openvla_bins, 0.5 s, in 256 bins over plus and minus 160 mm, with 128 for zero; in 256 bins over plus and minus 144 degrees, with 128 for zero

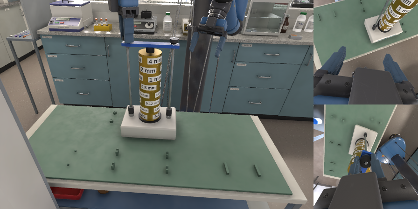R -94 -213 634, -2 83 56, -44 -51 74, 26. L 186 -209 780, -33 94 5, -84 -32 43, 94. Base. Camera 547, 2 -83 -56

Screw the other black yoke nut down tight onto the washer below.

128 128 128 127 176 160 1 128 128 128 128 128 128 255 128 128 128
